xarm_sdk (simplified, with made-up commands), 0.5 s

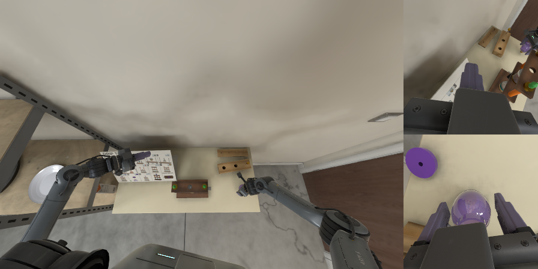R 309 -256 49, 0 0 -100, -82 58 0, 78. L 350 318 371, 56 -66 -50, -77 -64 0, 0. Base. Head 11 66. Camera 218 11 1039, 40 8 -91, 19 -98 0
right.set_servo_cartesian([308.9, -255.7, 49.4, -180.0, -0.1, -125.1])
right.set_gripper_position(704)
left.set_servo_cartesian([349.7, 318.0, 371.4, 180.0, -60.0, -50.0])
left.set_gripper_position(0)
base.move(0.0, 0.0, 0.0)
head.move(11.1, 65.9)

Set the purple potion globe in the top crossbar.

right.set_servo_cartesian([308.8, -255.4, 55.0, -180.0, -0.1, -124.6])
right.set_gripper_position(419)
left.set_servo_cartesian([349.8, 318.0, 371.5, 180.0, -60.0, -50.0])
left.set_gripper_position(4)
base.move(0.0, -0.2, 0.0)
head.move(11.0, 65.9)
